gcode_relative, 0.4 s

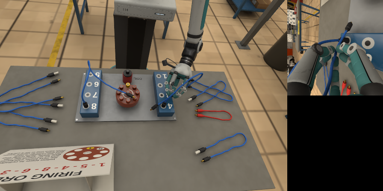R 574 213 929, 78 -30 -54, -23 67 -71, 16, tips 0 -14 147, 16 -5 147, 10 14 146, -9 13 147, -17 -6 147. Base. Camera 988 10 1537, -54 9 -84, -2 99 12

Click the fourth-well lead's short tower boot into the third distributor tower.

G91 G1 X-13.5 Y-11.9 Z16.8 A0.0 B0.0 C0.0 S0.0
M100 (thumb) 0.0 6.2 0.2
M100 (index) -5.8 2.1 -0.1
M100 (middle) -3.6 -4.4 0.3
M100 (ring) 4.2 -5.8 1.0
M100 (little) 5.4 1.3 0.3
